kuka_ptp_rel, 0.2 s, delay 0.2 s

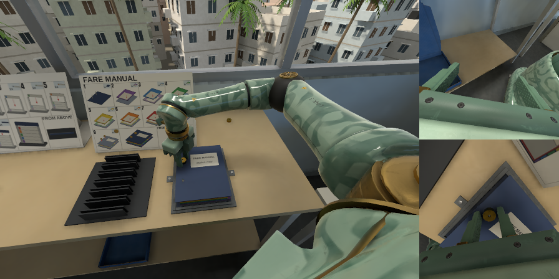R joints 95 41 -96 99 -125 97 2, 514 -197 855, 0 0 -100, 45 -89 0, 31. L joints 4 38 -19 73 131 -71 88, 361 246 615, 21 -85 -48, -97 -25 2, 110. Torso joints 264. Base. Head -37 43. Camera 163 -50 1303, 58 -44 -69, -61 -80 0

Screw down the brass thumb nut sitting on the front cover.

R: PTP_REL {A1 0.11, A2 -0.06, A3 -0.09, A4 0.19, A5 -0.06, A6 0.18, A7 -0.60}
R: GRIP(17.3)
